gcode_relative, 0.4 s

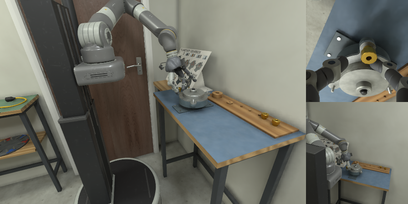R 453 -11 90, 16 -21 -97, 81 59 1, 37, tips 0 -27 176, 30 125 157, 0 33 179, -30 125 157. Camera 176 -758 372, 15 90 -41, 98 -19 -7

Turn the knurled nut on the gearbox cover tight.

G91 G1 X13.0 Y39.0 Z-0.4 A0.0 B0.0 C0.0 S29.5
M100 (middle) 0.0 0.6 0.4
